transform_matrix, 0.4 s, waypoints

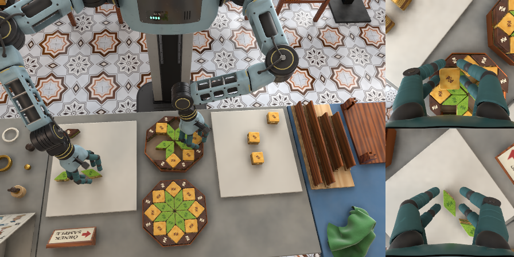R 539 -295 834, 23 31 -92, 80 -60 0, 35, tips 19 -26 131, 19 26 131, -19 26 131, -19 -26 131. L 443 80 845, 30 25 -92, 63 -77 -1, 18, tips 19 20 129, 19 -15 128, -19 -27 131, -19 27 131. Base. Camera 823 -18 1808, -40 8 -91, 7 100 6
right matrix: 0.551 0.802 0.233 0.539 0.738 -0.598 0.314 -0.295 0.390 -0.001 -0.921 0.834; gripper: 0.035; thumb: 0.019 -0.026 0.131; index: 0.019 0.026 0.131; middle: -0.019 0.026 0.131; ring: -0.019 -0.026 0.131
left matrix: 0.712 0.634 0.301 0.443 0.581 -0.773 0.253 0.080 0.393 -0.005 -0.920 0.845; gripper: 0.018; thumb: 0.019 0.020 0.129; index: 0.019 -0.015 0.128; middle: -0.019 -0.027 0.131; ring: -0.019 0.027 0.131
base: 0.000 0.000 0.000

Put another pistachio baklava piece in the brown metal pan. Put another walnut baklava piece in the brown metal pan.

right matrix: 0.551 0.802 0.232 0.539 0.738 -0.598 0.314 -0.293 0.390 -0.001 -0.921 0.834; gripper: 0.036; index: 0.019 0.026 0.130; ring: -0.019 -0.026 0.132
left matrix: 0.713 0.634 0.300 0.444 0.581 -0.773 0.253 0.082 0.393 -0.006 -0.920 0.845; gripper: 0.017; thumb: 0.019 0.019 0.129; middle: -0.019 -0.014 0.128; ring: -0.019 0.015 0.127
